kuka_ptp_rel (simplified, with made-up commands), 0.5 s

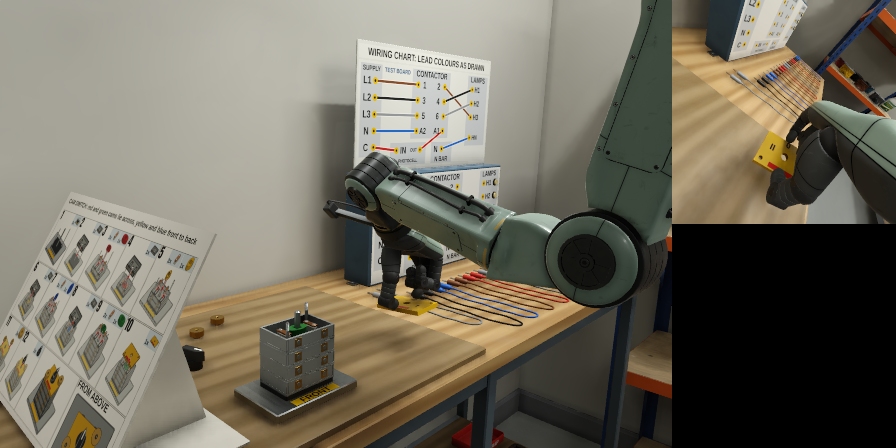R joints -21 6 98 -39 -99 78, 546 47 81, 1 -2 -100, 43 -90 2, 32, tips 22 21 133, 21 91 133, 8 53 80, -13 50 72. Torso joints 796. Base. Camera -262 517 399, 91 -37 -19, -38 -93 2

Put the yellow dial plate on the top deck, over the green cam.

PTP_REL {A1 -6.67, A2 -5.40, A3 11.51, A4 2.61, A5 3.24, A6 -13.22}
GRIP(16.7)
SET_thumb({thumb_x -0.1, thumb_y 4.2, thumb_z -1.6})
SET_index({index_x 1.0, index_y -3.0, index_z -1.0})
SET_middle({middle_x 0.0, middle_y 1.0, middle_z -2.1})
SET_ring({ring_x 0.0, ring_y 0.3, ring_z -1.4})
